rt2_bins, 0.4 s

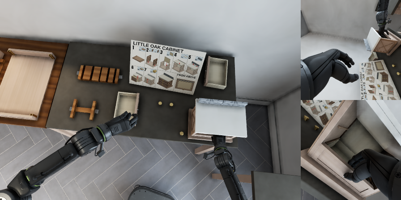R 657 -149 956, 33 5 -94, 91 23 33, 12, tips 12 23 105, 20 47 105, 5 48 105, -8 36 47, -18 35 43. L 523 269 1308, 70 -1 -71, -35 87 -35, 28, tips 13 -19 105, 20 -60 106, 5 -59 105, -8 -34 55, -18 -33 50. Base. Camera 360 130 2087, 32 10 -94, 32 -95 1

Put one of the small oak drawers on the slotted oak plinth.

0 128 128 128 128 128 128 197 128 121 129 128 133 129 128 132 129 128 128 128 128 128 128 128 128 128 128 128 128 170 128 128 128 128 128 128 128 128 128 128 128 128 128 128 128 128 128 128
